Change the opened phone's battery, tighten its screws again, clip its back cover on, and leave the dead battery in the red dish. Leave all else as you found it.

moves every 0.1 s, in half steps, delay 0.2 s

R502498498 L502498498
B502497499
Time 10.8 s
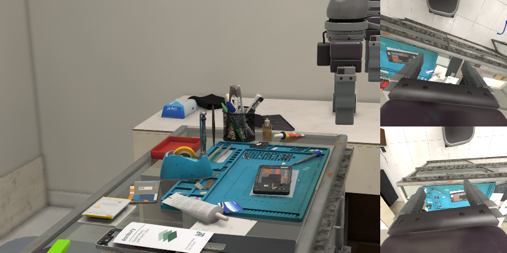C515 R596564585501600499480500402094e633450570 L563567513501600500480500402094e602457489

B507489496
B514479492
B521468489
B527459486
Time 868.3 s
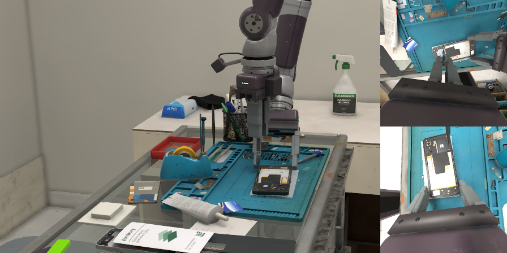C515 R544615587488580441402500521074e575504622 L532589565500600500561500579014e563470553

L504500502
hold
L502502500
L502502500
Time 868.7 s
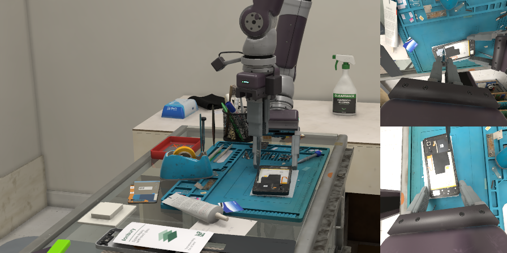C515 R544615587488580441402500521074e575504622 L533589565500600500561500579014e563470553

hold
L504500500
hold
hold
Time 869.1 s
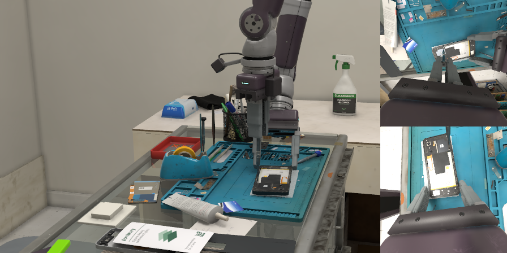C515 R544615587488580441402500521074e575504622 L533589565500600500561500579014e563470553

L502500500
L502502500500506500500
L502502500500536500500
L502502500500570502500
L502502500500588502500
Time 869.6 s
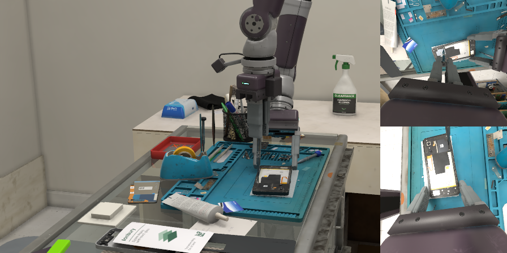C515 R544615587488580441402500521074e575504622 L533589565500600500565500576014e563470553

L500502500500592500500
L500502500498594500500
L502502500500594500500
L502502500500594502500
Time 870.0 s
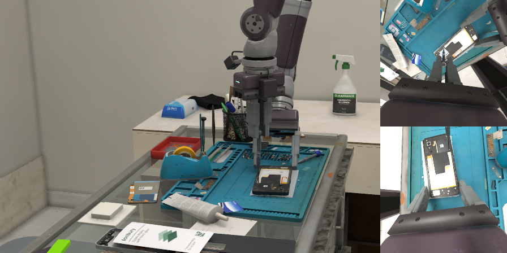C515 R544615587488580441402500521074e575504622 L532589565500600500597500525014e563471553

L502502500500590502500
L502502500500576500500
L502502500500562500500
L502502500500554500500
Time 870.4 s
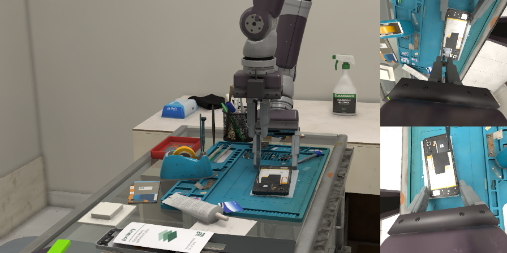C515 R544615587488580441402500521074e575504622 L532589565500600500590501456014e563470553

L502502500500552502500
L502502500500552502500
L502502500498552500500
L502502500498552500500
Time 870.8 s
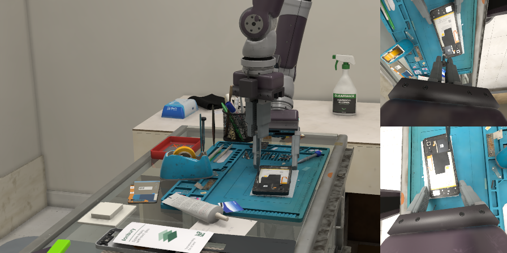C515 R544615587488580441402500521074e575504622 L532590565499600500570501429014e563470553

L502502500500554500500
L502502500500554500500
L502502500500552500500
L502502500500552502500
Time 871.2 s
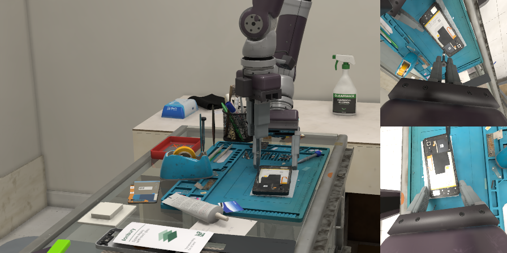C515 R544615587488580441402500521074e575504622 L532590565500600500539500408014e563471553

L502502500500550502500
L502502500500538500500
L502502500500526500500
L502502500500520500500
